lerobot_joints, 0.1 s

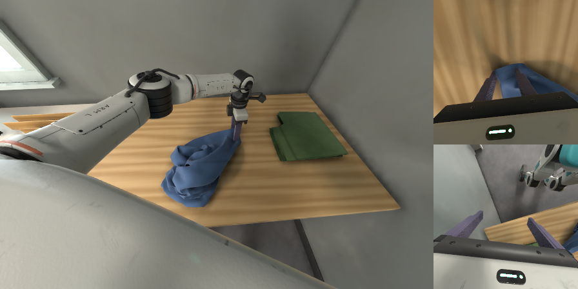R joints 25 105 -4 127 -66 98 -145, 288 -388 1063, 0 0 -100, 0 100 0, 128. L joints 80 9 -96 43 -91 78 -26, 607 123 814, 0 0 -100, -87 -49 0, 52. Torso joints 365. Base. Head 22 52. Camera 139 28 1327, 57 23 -79, 37 -93 0
{"right_j1.pos": 24.5, "right_j2.pos": 105.5, "right_j3.pos": -4.0, "right_j4.pos": 126.7, "right_j5.pos": -65.8, "right_j6.pos": 97.9, "right_j7.pos": -145.5, "right_grip.pos": 100, "left_j1.pos": 80.3, "left_j2.pos": 9.4, "left_j3.pos": -95.9, "left_j4.pos": 43.1, "left_j5.pos": -91.1, "left_j6.pos": 78.1, "left_j7.pos": -26.1, "left_grip.pos": 41, "t1.pos": 365.1, "forward.pos": 0.0, "left.pos": 0.0, "turn_left.pos": 0.0, "pan.pos": 21.9, "tilt.pos": 52.0}

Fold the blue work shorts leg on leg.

{"right_j1.pos": 23.9, "right_j2.pos": 105.5, "right_j3.pos": -3.4, "right_j4.pos": 126.6, "right_j5.pos": -65.8, "right_j6.pos": 97.9, "right_j7.pos": -145.4, "right_grip.pos": 100, "left_j1.pos": 79.9, "left_j2.pos": 9.1, "left_j3.pos": -96.0, "left_j4.pos": 42.5, "left_j5.pos": -91.3, "left_j6.pos": 77.6, "left_j7.pos": -26.3, "left_grip.pos": 33, "t1.pos": 365.0, "forward.pos": 0.0, "left.pos": 0.0, "turn_left.pos": 0.0, "pan.pos": 21.9, "tilt.pos": 52.0}
